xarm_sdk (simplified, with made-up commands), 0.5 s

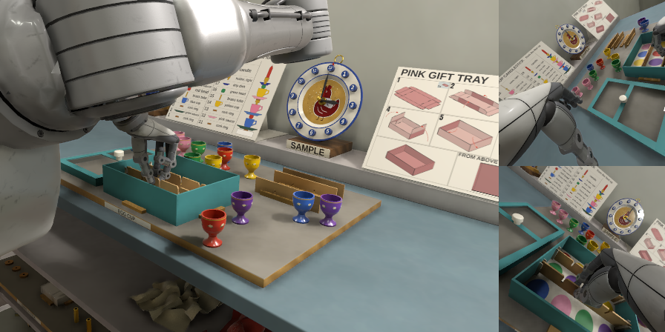R 495 5 63, 6 0 -100, 97 -25 6, 0, tips 17 43 134, 26 58 135, 6 57 135, -11 47 60. L 666 331 180, 0 0 -100, -68 73 0, 104, tips 9 10 133, 25 -112 135, 6 -113 135, -11 -113 131. Camera -190 -458 349, 90 33 -29, 36 -93 7
right.set_servo_cartesian([495.0, 4.6, 62.6, 176.6, -0.9, 75.4])
right.set_gripper_position(0)
right.move_thumb(17.3, 43.1, 133.9)
right.move_index(26.0, 57.7, 135.4)
right.move_middle(6.2, 57.0, 135.4)
right.move_ring(-10.8, 47.0, 60.1)
left.set_servo_cartesian([666.0, 331.3, 179.7, 179.9, -0.3, -137.0])
left.set_gripper_position(850)
left.move_thumb(8.8, 9.9, 133.1)
left.move_index(24.9, -112.4, 134.9)
left.move_middle(6.5, -112.6, 135.3)
left.move_ring(-11.3, -113.2, 131.3)

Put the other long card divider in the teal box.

right.set_servo_cartesian([495.1, 4.6, 54.2, 176.6, -0.9, 75.4])
right.move_thumb(15.8, 50.1, 131.4)
right.move_index(25.5, 55.2, 133.9)
right.move_middle(6.6, 53.4, 133.3)
right.move_ring(-10.8, 46.3, 60.4)
left.set_servo_cartesian([665.9, 331.4, 179.8, 179.9, -0.3, -137.0])
